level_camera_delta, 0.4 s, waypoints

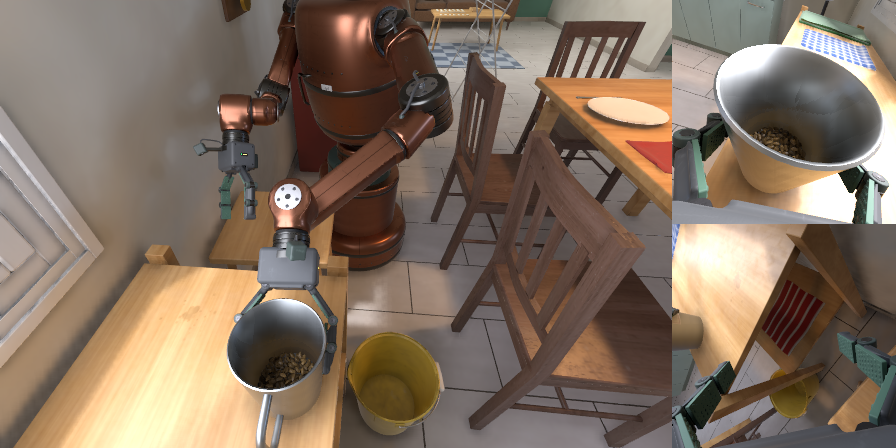R -251 514 589, 0 76 -65, -64 50 58, 138. L -86 490 216, -3 52 -85, -100 0 3, 118. Camera 1282, -1 67 74, 100 1 0

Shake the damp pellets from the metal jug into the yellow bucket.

R500500500 L518466505500500500484
